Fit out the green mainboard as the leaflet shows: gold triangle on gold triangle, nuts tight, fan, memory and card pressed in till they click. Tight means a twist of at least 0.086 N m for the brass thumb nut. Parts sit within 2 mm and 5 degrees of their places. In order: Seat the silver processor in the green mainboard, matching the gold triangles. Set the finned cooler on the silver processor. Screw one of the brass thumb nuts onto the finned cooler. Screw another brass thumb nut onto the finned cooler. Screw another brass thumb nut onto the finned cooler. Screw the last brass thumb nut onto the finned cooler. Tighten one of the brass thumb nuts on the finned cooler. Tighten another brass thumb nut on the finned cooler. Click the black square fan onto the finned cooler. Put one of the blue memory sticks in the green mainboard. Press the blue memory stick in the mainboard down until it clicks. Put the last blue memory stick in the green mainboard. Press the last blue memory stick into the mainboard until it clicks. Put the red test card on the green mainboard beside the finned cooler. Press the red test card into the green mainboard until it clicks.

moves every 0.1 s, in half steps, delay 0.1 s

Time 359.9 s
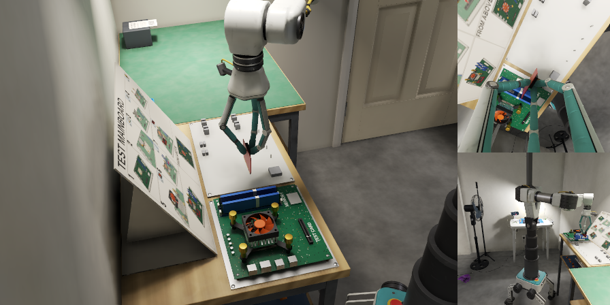C537 R509645439500600500598500522003t500486699i504503699m496503699e560570516

R585498386
R585500386
R583504385
R581512387
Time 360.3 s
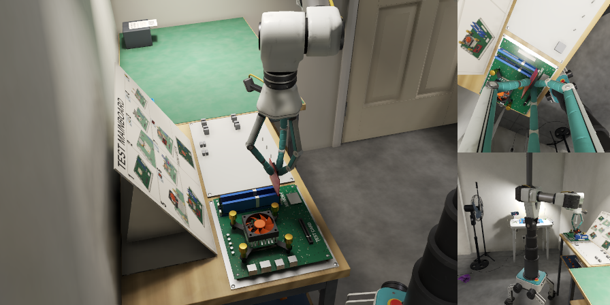C537 R523645420500600500598500522003t500486699i504503699m496503699e555570507

R572522398
R558534421
R537538447
R521536474
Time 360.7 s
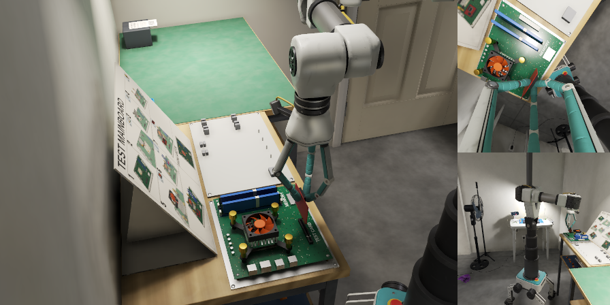C537 R535650403500600500598500522003t500486699i504503699m496503699e550574493

R509526489
R502518496
hold
R500506498
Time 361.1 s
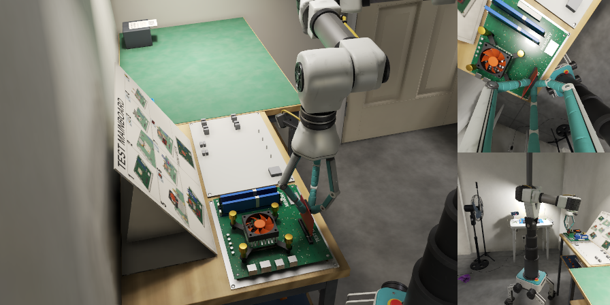C537 R536654402500600500598500522003t500486699i504503699m496503699e550577492

R500504498m515487492
hold
hold
hold
